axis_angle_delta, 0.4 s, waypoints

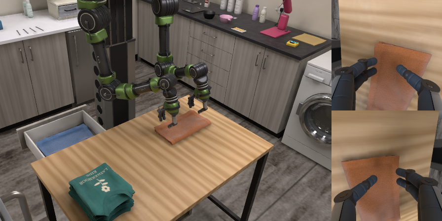R 431 -45 900, -28 0 -96, -96 -1 28, 39, tips 0 -28 145, 12 27 147, -12 27 147. L 432 176 900, -28 0 -96, 96 11 -27, 39, tips 0 29 145, 12 -28 146, -12 -28 146. Base. Camera 1386 -947 1851, -61 57 -56, 66 75 5

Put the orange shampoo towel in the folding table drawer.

right position: 7.3 1.2 -2.8; rotation: 0.01 -1.00 -0.07 3.8; gripper: 3.9; thumb: 0.0 -0.1 0.0; index: 0.0 0.0 0.0; middle: 0.0 0.0 0.0
left position: 7.2 -1.0 -2.8; rotation: -0.10 -0.99 0.01 3.8; gripper: 3.9; thumb: 0.0 0.0 0.0; index: 0.0 0.0 0.0; middle: 0.0 0.0 0.0
base: 0.0 0.0 0.0
